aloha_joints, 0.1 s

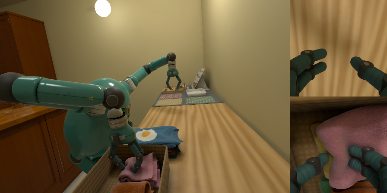R joints 102 137 -79 133 107 -72 20, 313 -450 840, 6 1 -100, 100 -1 6, 30, tips 0 -24 145, 12 23 146, -12 23 146. L joints 143 102 -89 111 -67 102 39, 437 359 970, 0 0 -100, 100 -1 0, 36, tips 0 27 145, 12 -26 147, -12 -26 147. Torso joints 321. Base. Camera 512 -887 1156, -24 95 -18, 97 22 -12
[2.497, 1.786, -1.552, 1.931, -1.173, 1.785, 0.686, 0.29, 0.000, 0.027, 0.145, 0.012, -0.026, 0.147, -0.012, -0.026, 0.147, 1.774, 2.397, -1.370, 2.326, 1.868, -1.248, 0.352, 0.24, 0.000, -0.024, 0.145, 0.012, 0.023, 0.146, -0.012, 0.023, 0.146, 0.321, 0.000, 0.000, 0.000]

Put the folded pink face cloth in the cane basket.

[2.497, 1.786, -1.552, 1.931, -1.173, 1.785, 0.686, 0.29, 0.000, 0.027, 0.145, 0.012, -0.026, 0.147, -0.012, -0.027, 0.147, 1.774, 2.406, -1.369, 2.330, 1.872, -1.250, 0.348, 0.37, 0.000, -0.031, 0.145, 0.012, 0.034, 0.146, -0.012, 0.031, 0.146, 0.321, 0.000, 0.000, 0.000]
